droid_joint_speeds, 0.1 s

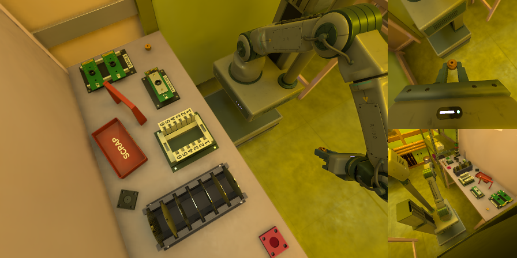R joints -83 39 -5 75 8 98 17, 114 483 831, -19 -51 -84, -88 47 -8, 22. Torso joints 309. Base. Camera 546 428 1440, -15 -35 -93, -88 47 -4

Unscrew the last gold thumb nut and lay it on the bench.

[0.00, 0.00, 0.00, 0.02, 0.00, -0.02, 0.00, 1.00, 0.087, 0.000, 0.000, 0.00]
